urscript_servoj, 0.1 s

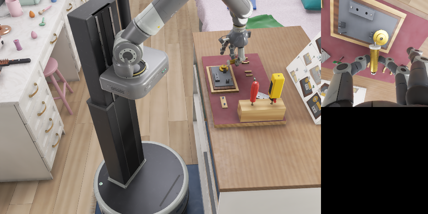R joints -32 41 31 101 -42 53 -74, 372 459 108, 0 0 -100, -73 68 0, 17, tips 0 -22 175, 30 95 176, 0 18 177, -30 95 176. Torso joints 832. Base. Camera 776 -868 1066, -41 61 -68, 86 51 -6
servoj([-0.5608, 0.7135, 0.5414, 1.7712, -0.7405, 0.9264, -1.2838])
rq_move(226)
set_thumb([0.000, -0.022, 0.175])
set_index([0.030, 0.095, 0.176])
set_middle([0.000, 0.018, 0.177])
set_ring([-0.030, 0.095, 0.176])
set_torso([0.832])
set_base([0.000, 0.000, 0.0000])

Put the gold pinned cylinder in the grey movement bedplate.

servoj([-0.4628, 0.6902, 0.6241, 1.8476, -0.7959, 0.9164, -1.6198])
rq_move(251)
set_thumb([0.000, -0.004, 0.168])
set_middle([0.000, -0.011, 0.164])
set_ring([-0.030, 0.096, 0.176])
